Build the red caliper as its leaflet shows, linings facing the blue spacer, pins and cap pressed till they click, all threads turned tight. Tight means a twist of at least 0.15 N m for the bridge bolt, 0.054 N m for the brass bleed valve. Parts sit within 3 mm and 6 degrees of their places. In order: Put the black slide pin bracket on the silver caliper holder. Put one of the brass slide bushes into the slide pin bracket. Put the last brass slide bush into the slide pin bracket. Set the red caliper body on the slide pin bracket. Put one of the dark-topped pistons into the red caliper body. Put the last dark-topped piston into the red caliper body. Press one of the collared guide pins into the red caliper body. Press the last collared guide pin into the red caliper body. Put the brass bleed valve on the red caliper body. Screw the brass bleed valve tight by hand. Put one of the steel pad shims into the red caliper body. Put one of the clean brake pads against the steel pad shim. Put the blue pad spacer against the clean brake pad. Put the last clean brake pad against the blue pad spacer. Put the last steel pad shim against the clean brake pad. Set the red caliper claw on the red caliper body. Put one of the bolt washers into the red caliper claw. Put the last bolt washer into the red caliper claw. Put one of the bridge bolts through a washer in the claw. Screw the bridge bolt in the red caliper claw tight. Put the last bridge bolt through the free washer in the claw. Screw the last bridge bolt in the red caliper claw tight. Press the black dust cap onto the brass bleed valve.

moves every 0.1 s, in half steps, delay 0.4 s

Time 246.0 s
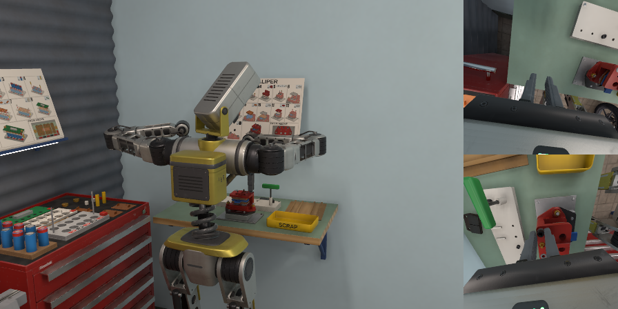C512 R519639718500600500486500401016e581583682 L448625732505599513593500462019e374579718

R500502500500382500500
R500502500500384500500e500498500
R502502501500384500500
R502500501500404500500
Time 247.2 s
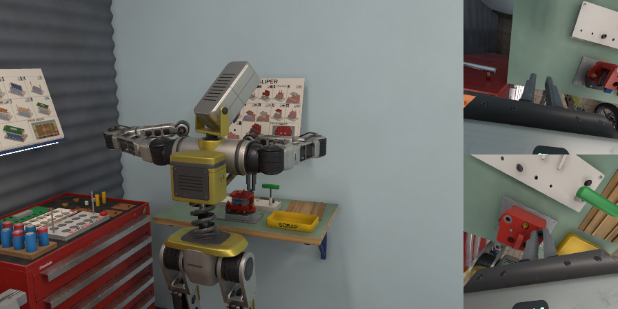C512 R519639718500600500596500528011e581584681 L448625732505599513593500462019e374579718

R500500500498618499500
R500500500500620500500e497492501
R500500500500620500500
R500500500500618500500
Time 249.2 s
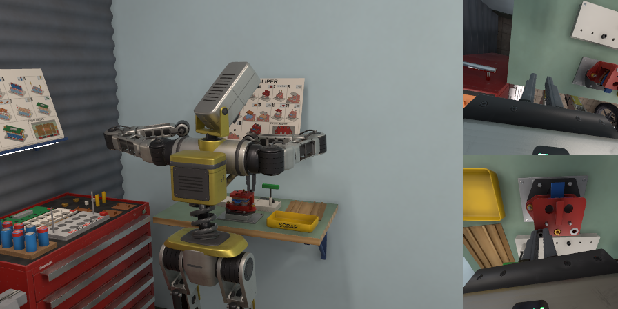C512 R519639718500600500404500529011e581581681 L448625732505599512593500462019e374579718

R500500500500618500500
R500500500500594500500
R500500500500548500500
hold
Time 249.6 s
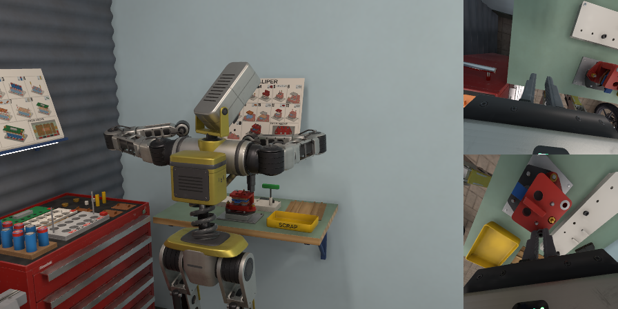C512 R519639718500600500471500596011e581581682 L448625732505599513593500462019e374579718

hold
R500500500500500500510
R500500500500500500506
hold
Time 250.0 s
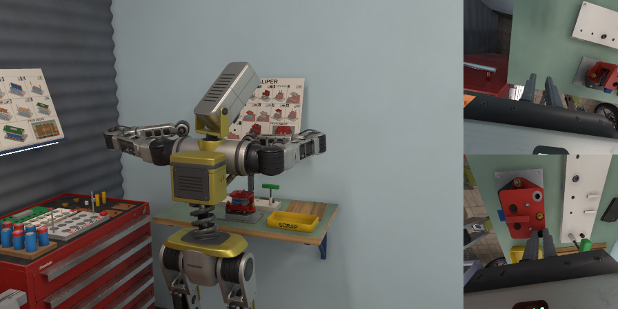C512 R519639718500600500524500597011e581581682 L448625732505599513593500462019e374579718

hold
R500500500500492500500
R500500500500452500500
R500498500500408500500e504496497
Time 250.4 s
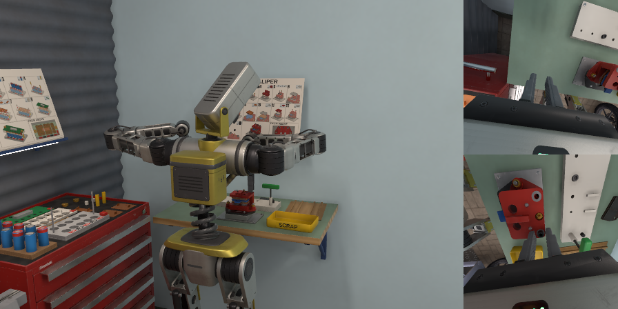C512 R519639718500600500524500597017e581581682 L448625732505599513593500462019e374579718

R500496500500386500500
R500496500500384500500
R500500500500384500500
R500500500500382500500
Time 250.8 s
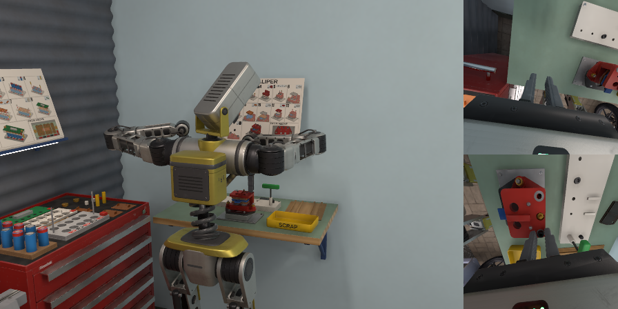C512 R519639718500600500510500600017e581581682 L448625732505599513593500462019e374579718

R500500500500382500500
R500500500500382500500
R500500500500382500500
R500500500500382500500
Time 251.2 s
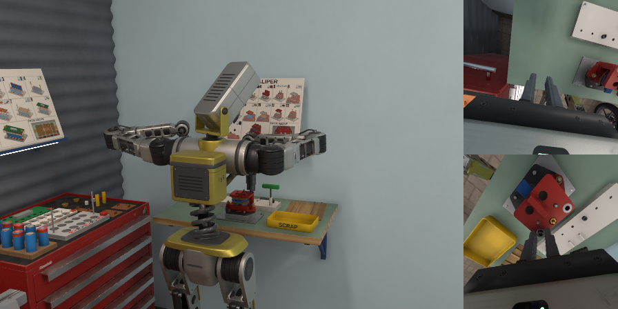C512 R519639718500600500433500574017e581581681 L448625732505599513593500462019e374579718

R500500500500384500500
R500500500500384500500
R500500500500382500500
R500500500500382500500
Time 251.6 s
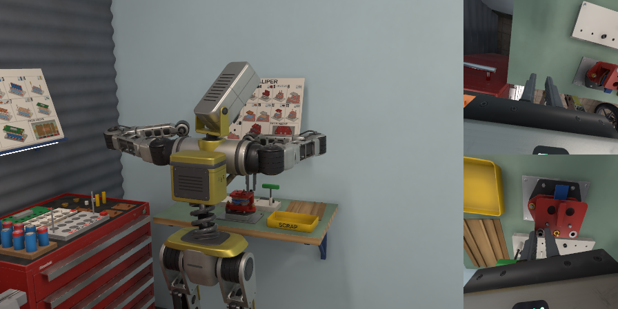C512 R519639718500600500400500496017e581582681 L448625732505599513593500462019e374579718

R500500500500382500500e500498500
R500500500500382500500
R500500500500382500500
R500500500500382500500
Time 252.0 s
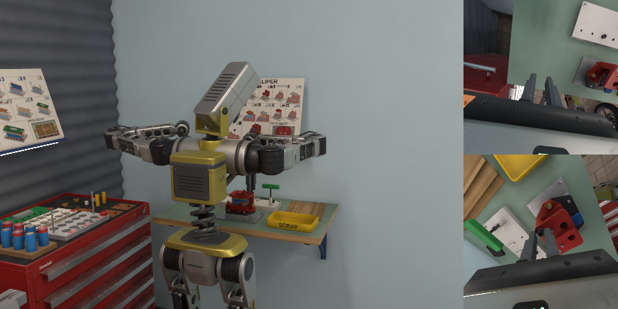C512 R519639718500600500446500416017e581583682 L448625732505599513593500462019e374579718

R500500500500384500500
R500500500500384500500
R500500500500382500500
R500502500500382500500
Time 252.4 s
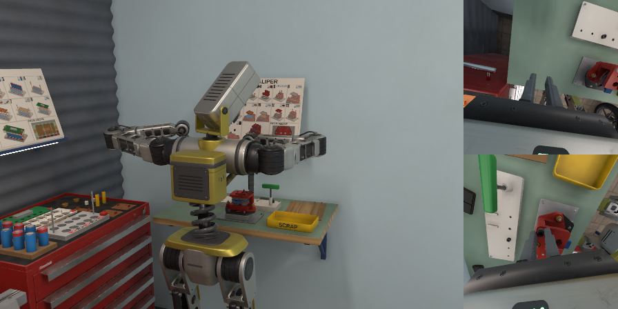C512 R519639718500600500529500404017e581583682 L448625732505599513593500462019e374579718

R500502500500382500500
R500502500500390500500
R500500500500424500500
R500500500500460500483
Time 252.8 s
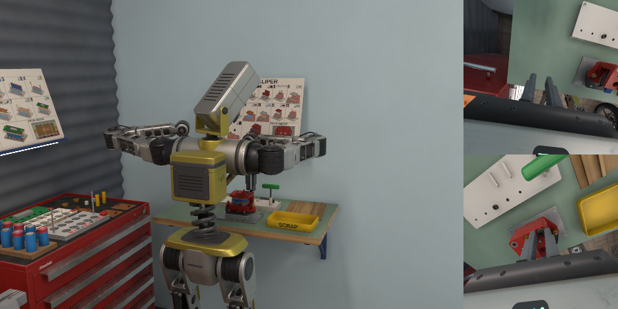C512 R519639718500600500591500460017e581584682 L448625732505599513593500462019e374579718

R500500500500484500500
hold
hold
R500500500500508500500
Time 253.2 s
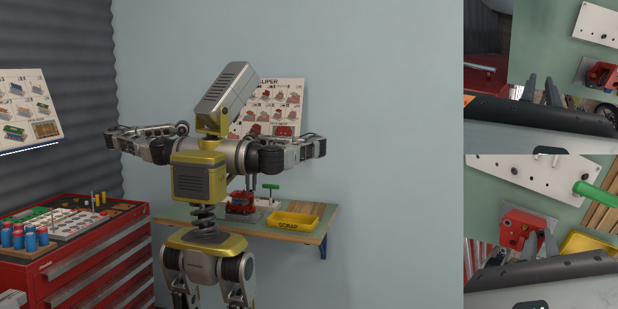C512 R519639718500600500598500522017e581584682 L448625732505599513593500462019e374579718

R500500500500546500500
R500500500500586500500e497494501
R500500500498604499500
R500502500500608500500
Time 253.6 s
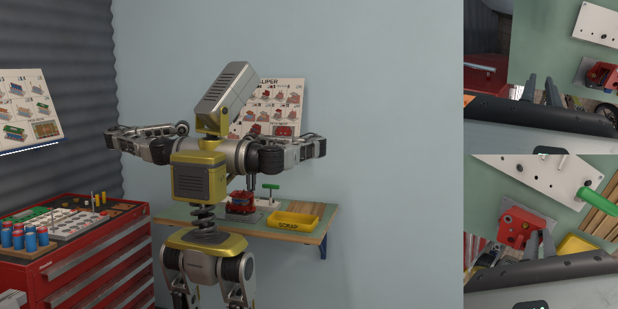C512 R519639718500600500596500529011e581584682 L448625732505599513593500462019e374579718

R500502500500608500500
R500502500500610500500
R500502500500610500500
R500502500500608500500
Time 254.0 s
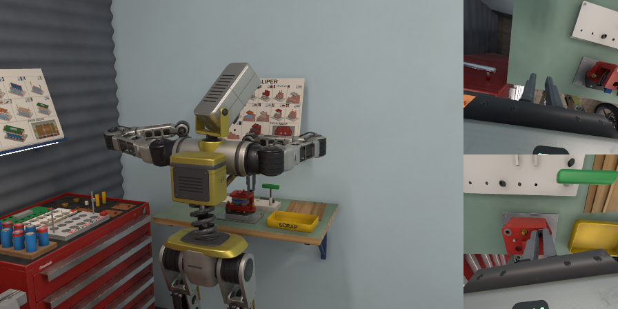C512 R519639718500600500595500468011e581584682 L448625733505599513593500462019e374580718

R500502500500608500500
R500502500500610500500e500494500
R500502500500610500500
R500502500500610500500
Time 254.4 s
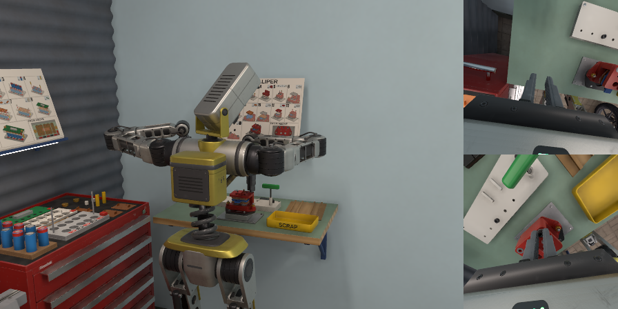C512 R519639718500600500543500410010e581584682 L448625732505599513593500462019e374580718

R500502500500608500500
R500502500500608500500
R500502500500610500500
R500502500500610500500
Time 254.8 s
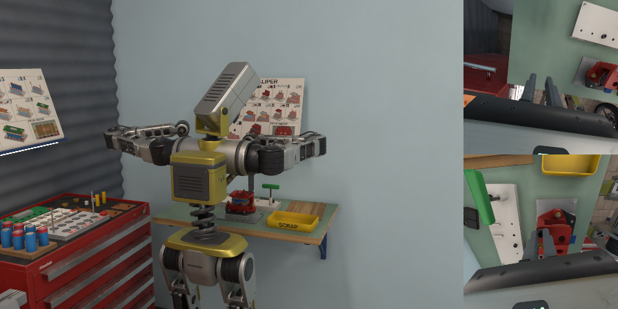C512 R519639718500600500465500406010e581583681 L448625732505599513593500462019e374579718

R500502500500608500500e500494500
R500502500500608500500
R500502500500610500500
R500502500500606500500
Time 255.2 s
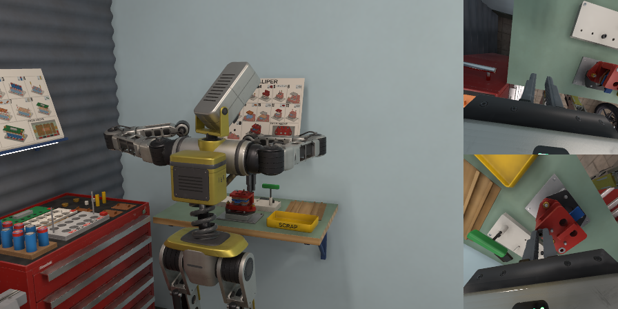C512 R519639718500600500408500460010e581583681 L448625732505599513593500462019e374579718

R500502500500588500500
R500500500500570500500
R500500500500560500500
R500500500500554500500
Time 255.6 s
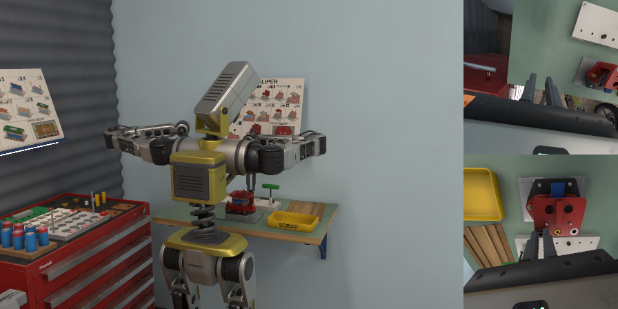C512 R519639718500600500407500537010e581582681 L448625732505599513593500462019e374579718

R500500500500534500500
R500500500500514500500
hold
hold
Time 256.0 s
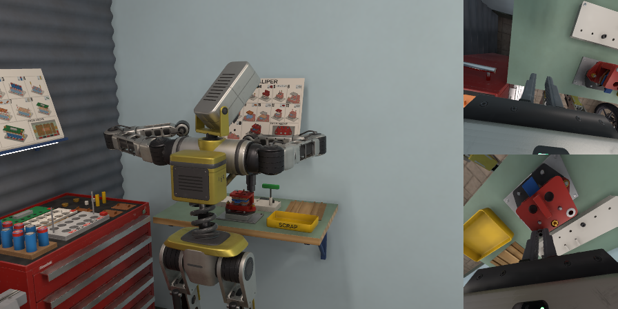C512 R519639718500600500437500578011e581582681 L448625732505599513593500462019e374579718

R500500500500520500500
R500500500500536500500e497492501
R500500500500530500500
hold
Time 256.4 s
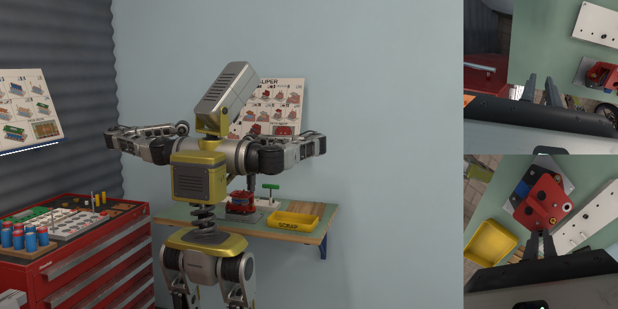C512 R519639718500600500445500584011e581582681 L448625732505599513593500462019e374579718

hold
hold
R501500503500520500500
R501500503500536500500
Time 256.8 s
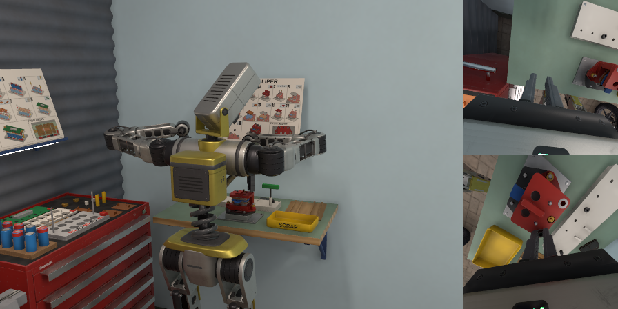C512 R519639718500600500460500592011e581581681 L448625732505599513593500462019e374580718

R499500502500530500500
hold
hold
R499500502500502500510
